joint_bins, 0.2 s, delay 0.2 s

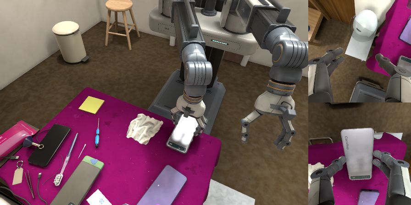R joints -27 90 256 1 -90 -62, 654 142 31, 1 2 -100, 1 100 2, 64, tips 0 -41 146, 12 40 147, -12 40 146. L joints 17 98 134 0 -72 90, 677 367 132, 42 13 -90, 30 -96 0, 76, tips 0 47 145, 12 -46 147, -12 -46 147. Torso joints 482. Camera 1089 215 629, -60 -28 -75, -44 90 2

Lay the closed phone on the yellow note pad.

128 127 128 128 129 128 131 128 128 128 128 128 128 128 128 128 128 128 128 128 128 128 154 128 128 128 128 128 128 128 128 128 128
